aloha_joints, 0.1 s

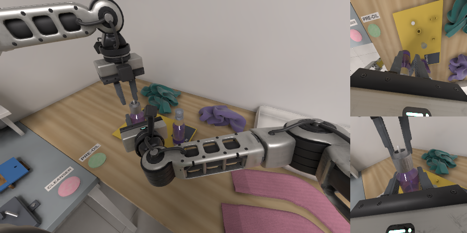R joints 74 -4 -104 105 -12 -71 -85, 402 220 1002, 75 64 -15, 65 -76 0, 43. L joints 113 55 -102 104 -76 94 -81, 428 250 1047, 0 0 -100, 77 -64 0, 28. Torso joints 410. Base. Head 15 42. Camera 121 21 1290, 72 19 -67, 25 -97 0
[1.966, 0.957, -1.772, 1.823, -1.318, 1.635, -1.416, 0.25, 1.299, -0.063, -1.811, 1.835, -0.207, -1.235, -1.477, 0.39, 0.410, 0.000, 0.000, 0.000, 0.256, 0.734]

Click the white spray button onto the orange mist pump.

[1.948, 0.968, -1.842, 1.788, -1.356, 1.564, -1.153, 0.25, 1.297, -0.063, -1.812, 1.834, -0.210, -1.234, -1.476, 0.30, 0.411, 0.000, 0.000, 0.000, 0.255, 0.731]
